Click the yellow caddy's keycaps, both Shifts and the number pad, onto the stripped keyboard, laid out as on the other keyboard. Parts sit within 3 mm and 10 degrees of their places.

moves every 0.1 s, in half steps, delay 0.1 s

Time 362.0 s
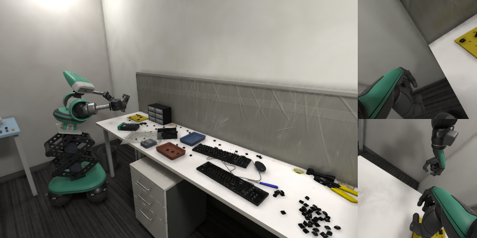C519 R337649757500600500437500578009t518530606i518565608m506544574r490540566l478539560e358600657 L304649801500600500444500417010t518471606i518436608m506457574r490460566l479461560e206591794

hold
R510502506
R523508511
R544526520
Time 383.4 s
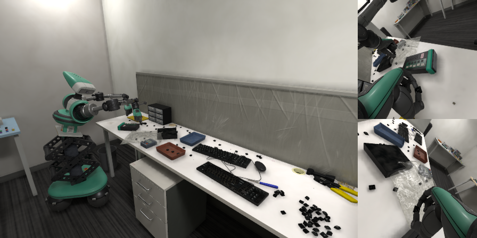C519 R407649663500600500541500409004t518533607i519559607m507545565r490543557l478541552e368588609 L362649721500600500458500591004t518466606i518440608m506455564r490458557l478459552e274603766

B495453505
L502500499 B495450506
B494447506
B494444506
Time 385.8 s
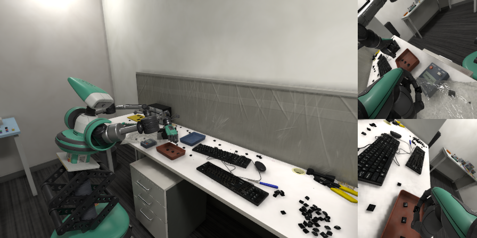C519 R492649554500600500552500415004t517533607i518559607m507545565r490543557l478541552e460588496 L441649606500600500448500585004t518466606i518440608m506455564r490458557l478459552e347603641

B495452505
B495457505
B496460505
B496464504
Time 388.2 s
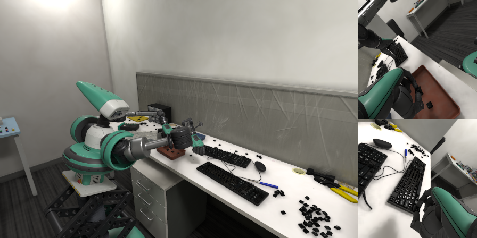C519 R533649509500600500556500417004t518533606i518560607m507545565r490543557l478541552e504588449 L480649559500600500444500583004t518466606i518440608m506455564r490458557l478459552e385603589

B494448506
B493444506
B493441507
B494439507
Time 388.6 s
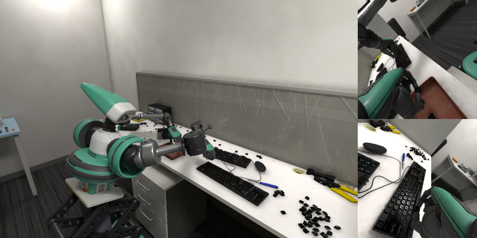C519 R546649497500600500558500418004t518533606i518560607m507545565r490543557l478541552e519588435 L491649546500600500442500582004t518466606i518440608m506455564r490458557l478459552e397603572

B494438507
B493436507
B492435508
B492433508
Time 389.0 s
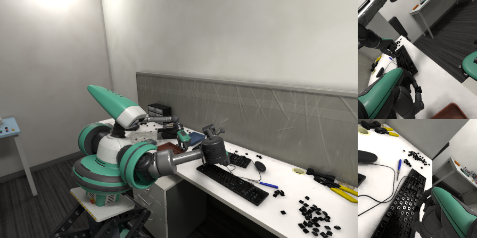C519 R565649479500600500560500420004t518533606i518560607m507545565r490543557l478541552e538588418 L509649526500600500440500580004t518466606i518440608m506455564r490458557l478459552e413603553

B493432507
B493432507
B493432508
B492432508
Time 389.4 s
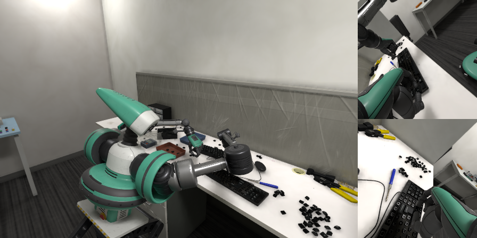C519 R584649461500600500561500421004t518533606i518560607m507545565r490543557l478541552e558588400 L527649507500600500439500579004t518466606i518440608m506455564r490458557l478459552e430603532

B492432508
B492433507
B493434507
B493435507
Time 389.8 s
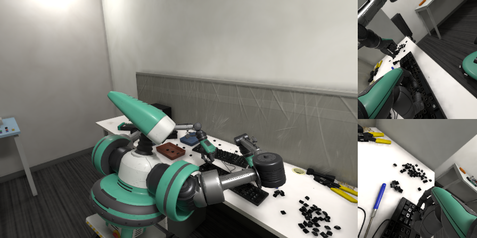C519 R603649444500600500563500422004t518533606i518560607m507545565r490543557l478541552e578588383 L545649489500600500437500578004t518466606i518440608m506455564r490458557l478459552e447603512

B493437508
B493439507
B494442506
B494444506
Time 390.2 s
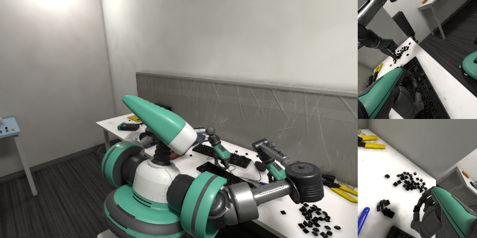C519 R621649429500600500565500424004t518533606i518560607m507545565r490543557l479541552e598588367 L563649473500600500435500576004t518466606i518440608m506455564r490458557l478459552e464603493

B494447506
B494450506
B495453505
B495457505
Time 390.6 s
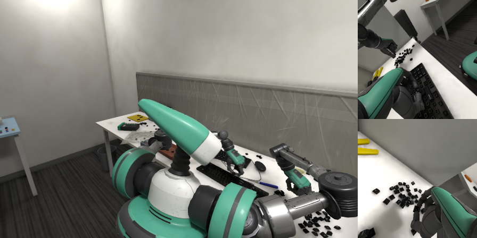C519 R637649417500600500566500425004t518533606i518560607m507545565r490543557l478541552e615588354 L577649459500600500434500575004t518466606i518440608m506455564r490458557l478459552e479603478

B496461505
B496465504
B497468503
B497473503
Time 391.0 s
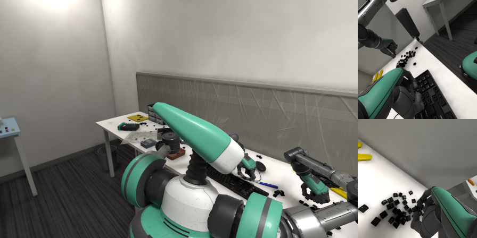C519 R648649408500600500567500426004t518533606i518560607m507545565r490543557l478541552e628588344 L588649450500600500433500574004t518466606i518440608m506455564r490458557l478459552e490603466

B497477503
B498482502
B498486502
B499491501
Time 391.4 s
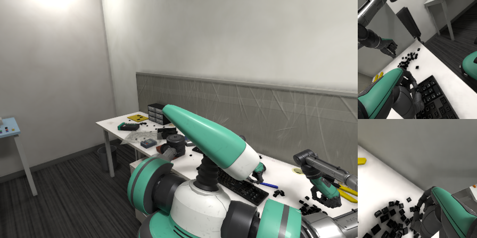C519 R654649403500600500567500426004t518533606i518560607m507545565r490543557l478541552e636588339 L594649445500600500432500574004t518466606i518440608m506455564r490458557l478459552e497603459

hold
hold
hold
hold
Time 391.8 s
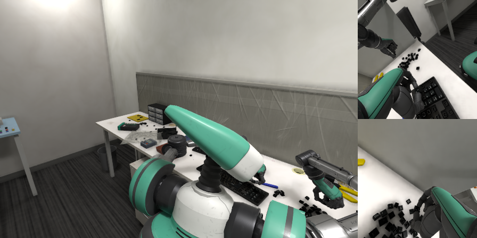C519 R656649402500600500568500426004t518533606i518560607m507545565r490543557l478541552e637588337 L595649443500600500432500574004t518466606i518440608m506455564r490458557l478459552e499603458

hold
R494500496500484500500 L511508503
R482498496500466500500 L519522511
R470498490502444499500 L524548512503498501500
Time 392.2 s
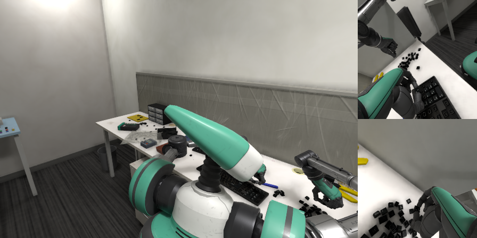C519 R655649402500600500571500429004t518533606i518560607m507545565r490543557l479541552e637588336 L596649444500600500432500574004t518466606i518440608m506455564r490458557l478459552e499604458

R464498487501428497500 L525564510504498500500
R461500486501418497500e502508425 L519560506507500501500
R461498486500420500500e498510422 L511540503509500500500
R467498488500436500500 L503518501
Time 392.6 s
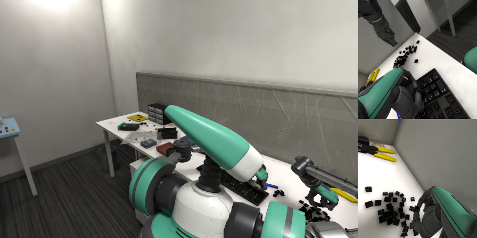C519 R648649400501600500596499471004t518533606i518560607m507545565r490543557l478541552e638589324 L601661446499600502432498573004t518466606i518440608m506455564r490458557l478459552e505609456

R476498492500454500500 L500504500504500500500
R487500497500476500500 L500498500502500499500
hold
L498500501
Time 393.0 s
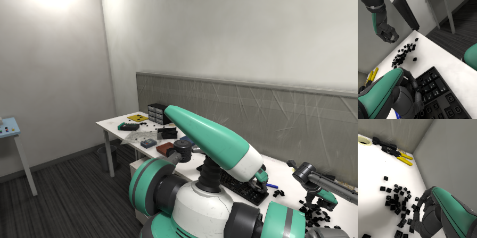C519 R643649398500600500600500506004t518533606i518560607m507545565r490543557l478541552e638592314 L601663446499600506432495573004t518466606i518440608m506455564r490458557l478459552e505609455

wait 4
L499498498
hold
L500498500
hold
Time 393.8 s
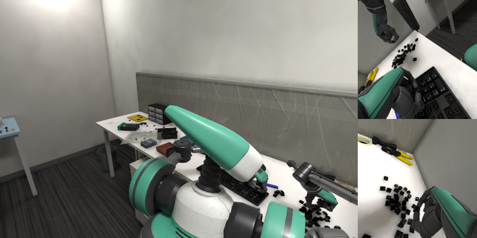C519 R643649398500600500600500506004t518533606i518560607m507545565r490543557l479541552e638592313 L601663446499600506432495573004t518466606i518440608m506455564r490458557l478459552e505610456

hold
L498506501
L496514502502500499500e496498502
L496518502
L498514501
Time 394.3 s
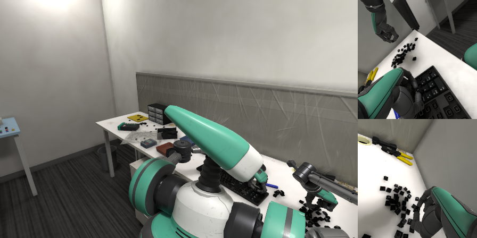C519 R643649398500600500600500506004t518533606i518560607m507545565r490543557l478541552e638592313 L601665447500600506432495573004t518466606i518440608m506455564r490458557l478459552e505610456

hold
Lt501498500i501505498
hold
hold
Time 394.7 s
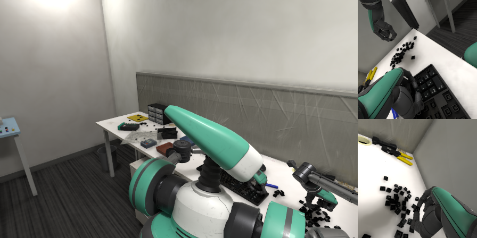C519 R643649398500600500600500506004t518533606i518560607m507545565r490543557l478541552e638592313 L601666447500600506432495573003t518466606i519440608m506455564r490458557l478459552e504610456

L499496498
L499492498
hold
L500500500t500496499
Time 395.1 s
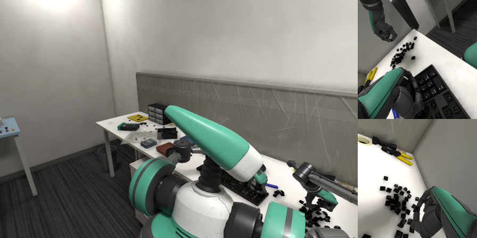C519 R643649398500600500600500506004t518533606i518560607m507545565r490543557l478541552e638592313 L601666446500600506432495573004t518467607i519441608m506455564r490458557l478459552e504610456

L500506500
L500508500
hold
hold
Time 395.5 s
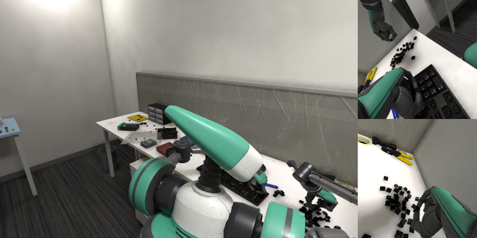C519 R643649398500600500600500506004t518533606i518560607m507545565r490543557l478541552e638592313 L601666446500600506432495573004t518467607i519441608m506455564r490458557l478459552e504610456

Rt500505497i500497499
hold
hold
L502496499
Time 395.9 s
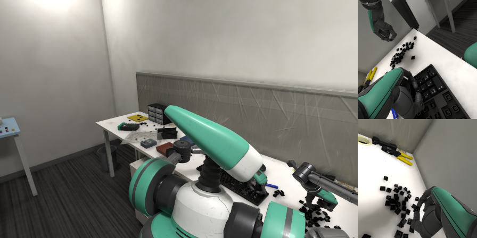C519 R643649398500600500600500506003t518534606i518560608m507545565r490543557l478541552e638592313 L601666447500600506432495573004t518467607i519441608m506455564r490458557l478459552e504610456

L502492499
hold
L500500500
L500504500
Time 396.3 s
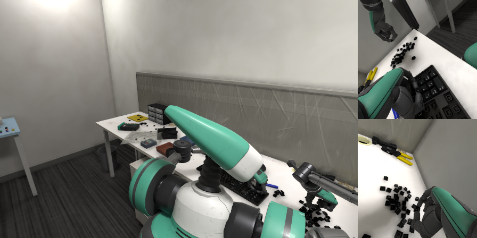C519 R643649398500600500600500506003t518534605i518560608m507545565r490543557l478541552e638592313 L601666446500600506432495573004t518467607i519442608m506455564r490458557l478459552e505610456

L500508500
Rt501503499
hold
hold
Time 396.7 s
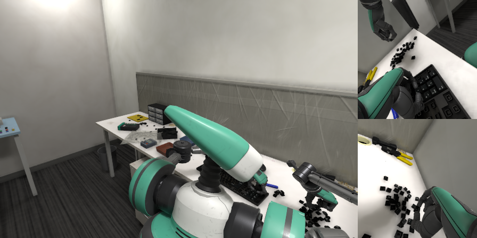C519 R643649398500600500600500506003t518534605i518560608m507545565r490543557l478541552e638592313 L601666446500600506432495573004t518467607i519441608m506455564r490458557l478459552e505610456

Lt500498499i500502499
Lt500500501i500501500
Lt500501500i500499500
Lt500502500i500498500
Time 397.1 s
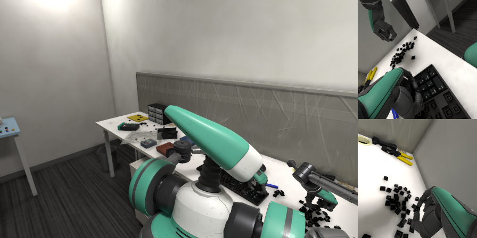C519 R643649398500600500600500506003t518534606i518560608m507545565r490543557l478541552e638592313 L601666446500600506432495573004t518467607i519441608m506455564r490458557l478459552e505610456

Lt500503500i500498500
Lt500504501i500497500
Lt500505501
hold
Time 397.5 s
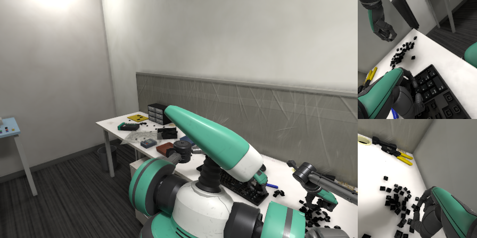C519 R643649398500600500600500506003t518534606i518560608m507545565r490543557l478541552e638592313 L601666446500600506432495573007t518469606i519438608m506455564r490458557l478459552e505610456

Lt500504501
hold
Lt500502502
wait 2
Rt500503499i501495498 L499494498t500503501i500498499m500500501
